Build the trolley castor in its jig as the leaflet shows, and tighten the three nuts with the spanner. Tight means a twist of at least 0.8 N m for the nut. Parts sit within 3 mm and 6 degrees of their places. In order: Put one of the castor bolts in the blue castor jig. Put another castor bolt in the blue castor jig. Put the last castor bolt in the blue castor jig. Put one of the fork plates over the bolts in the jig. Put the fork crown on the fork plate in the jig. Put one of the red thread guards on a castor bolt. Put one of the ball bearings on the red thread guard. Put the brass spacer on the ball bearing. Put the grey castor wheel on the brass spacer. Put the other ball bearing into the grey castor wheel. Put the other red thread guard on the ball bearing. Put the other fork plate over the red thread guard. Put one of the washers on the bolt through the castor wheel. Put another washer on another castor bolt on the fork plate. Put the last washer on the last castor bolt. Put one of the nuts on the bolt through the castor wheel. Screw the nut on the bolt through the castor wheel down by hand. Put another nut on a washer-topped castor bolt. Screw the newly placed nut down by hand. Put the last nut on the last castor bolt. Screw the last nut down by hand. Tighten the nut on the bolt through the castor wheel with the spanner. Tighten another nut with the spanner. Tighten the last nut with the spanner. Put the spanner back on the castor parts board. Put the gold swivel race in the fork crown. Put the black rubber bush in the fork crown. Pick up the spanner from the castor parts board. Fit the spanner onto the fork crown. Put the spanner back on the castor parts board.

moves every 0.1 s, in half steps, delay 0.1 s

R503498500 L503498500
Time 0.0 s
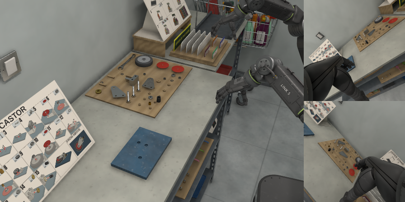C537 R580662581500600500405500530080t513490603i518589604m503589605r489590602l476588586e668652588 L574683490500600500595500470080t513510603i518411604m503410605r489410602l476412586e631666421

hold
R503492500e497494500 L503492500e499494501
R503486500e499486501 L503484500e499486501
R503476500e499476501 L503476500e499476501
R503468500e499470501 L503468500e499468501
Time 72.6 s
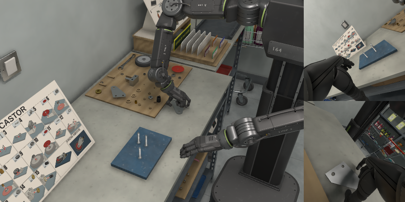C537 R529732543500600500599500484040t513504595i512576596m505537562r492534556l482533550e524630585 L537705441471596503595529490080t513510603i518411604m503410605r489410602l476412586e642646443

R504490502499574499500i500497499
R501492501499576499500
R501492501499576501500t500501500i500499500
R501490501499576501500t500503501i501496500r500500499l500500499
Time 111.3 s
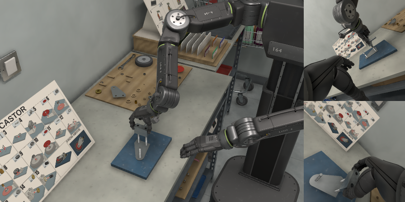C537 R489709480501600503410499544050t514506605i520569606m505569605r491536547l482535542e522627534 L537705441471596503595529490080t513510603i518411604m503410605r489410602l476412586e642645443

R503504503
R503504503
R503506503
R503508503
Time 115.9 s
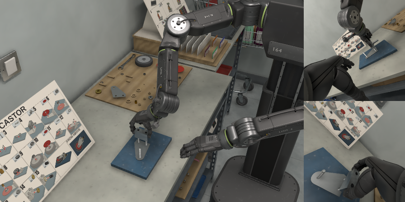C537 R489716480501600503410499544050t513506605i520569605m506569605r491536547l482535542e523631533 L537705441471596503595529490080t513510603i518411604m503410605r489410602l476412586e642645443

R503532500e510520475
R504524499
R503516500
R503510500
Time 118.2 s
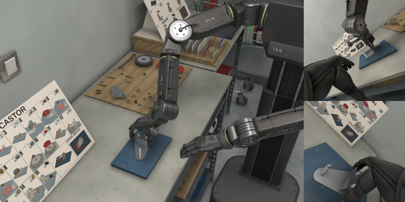C537 R489723480501600503410499544068t513499605i520580606m505579606r491534552l482533548e525635529 L537705441471596503595529490080t513510603i518411604m503410605r489410602l476412586e642645443

Rr500500501l500500501
Rl500500501
R504494502
R503480500
R503460503l501500501
R503444521500494500500
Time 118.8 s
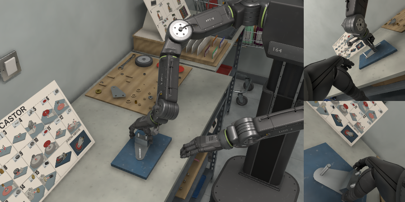C537 R489722480501600503410499544068t513499605i520580606m505579606r491534555l482533549e525635530 L537705441471596503595529490080t513510603i518411604m503410605r489410602l476412586e642645443

R503440546500486500500
R502458587501474501500
R501480622500468500500e476468636
R502496645500464500500e486478654
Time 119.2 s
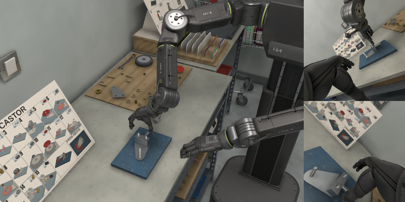C537 R489713487500600503407499537068t513499605i520580606m505579606r491534555l482533550e520628541 L537705441471596503595529490080t513510603i518411604m503410605r489410602l476412586e642645443

R502500653499464499500e505496675
R503502655499468499500e524510681
R500502657500472500500
R497502657500476500500
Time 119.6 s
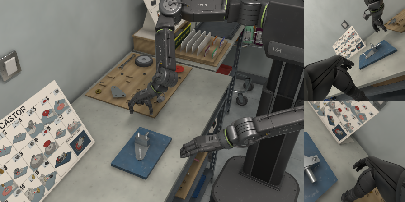C537 R488713513499600502401499516068t513499605i520580606m505579606r491534555l482533550e520626571 L537704441471596503595529489080t513510603i518411604m503410605r489410602l476412586e642645443

R499502656500482500500
R502502656500488500500
R507502656500494500500
R516502654500500500500
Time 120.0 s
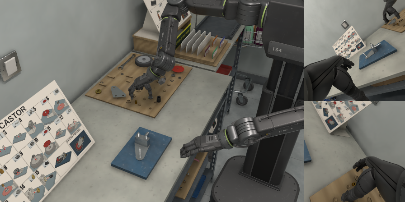C537 R487713541499600502400499503068t513499605i520580606m505579606r491534555l482533550e531626599 L537704441471596503595529490080t513510603i518411604m503410605r489410602l476412586e642646443

R527504652500506500500e588486590
R539506650500512500500e590486581
R547506647500518500500e592484574
R556504648500524500500e597484564
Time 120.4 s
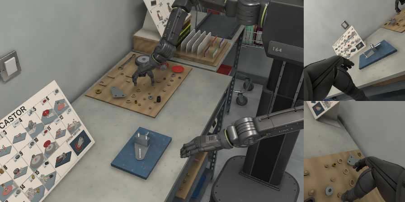C537 R491714568499600501400499505068t513499605i520580606m505579606r491534555l482533550e547624617 L537704441471596503595529489080t513510603i518411604m503410605r489410602l476412586e642646443

R559502651500530500500e597482556
R560502650499536499500
R559504645500540500500
R560502644500544500500e573478526
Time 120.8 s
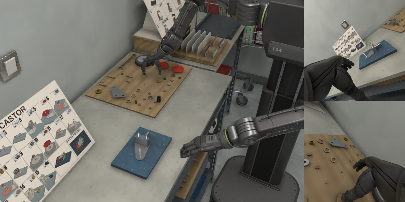C537 R500715594499600501402499522068t513499605i520580606m505579606r491534555l482533550e564621628 L537704441471596503595529490080t513510603i518411604m503410605r489410602l476412586e642646443

R558500641500546500500e546460513
R551504631500544500500e525458504
R545512612500538500500e503466497
R530524580500528500500e496494498
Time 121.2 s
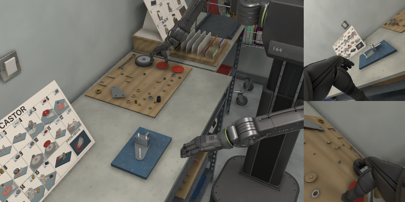C537 R510716619500600500412500547068t513499605i520580606m505579606r491534555l482533550e574615631 L537704441471596503595529490080t513510603i518411604m503410605r489410602l476412586e642646443

R519530552500518500500e492516499
R508524525e492520499
R506512510
hold
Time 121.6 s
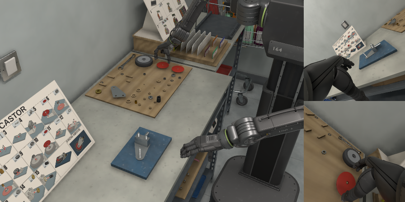C537 R513721631500600500419500559068t513499605i520580606m505579606r491534555l482533550e574615631 L537704441471596503595529490080t513510603i518411604m503410605r489410602l476412586e642646443

hold
hold
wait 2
R500500500
hold
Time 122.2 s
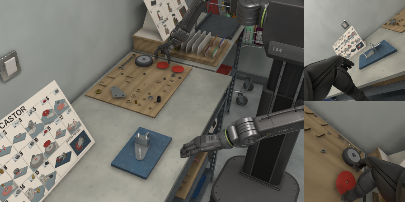C537 R514721631500600500419500559068t513499605i520580606m505579606r491534555l482533550e574616631 L537704441471596503595529490080t513510603i518411604m503410605r489410602l476412586e642646443

hold
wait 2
Rt500499500i499501500m500501500r500500501
Rt500496500i499505500m500503500r500498510l501498504
Rt500493499i498507499m499507499r499506532l501500521
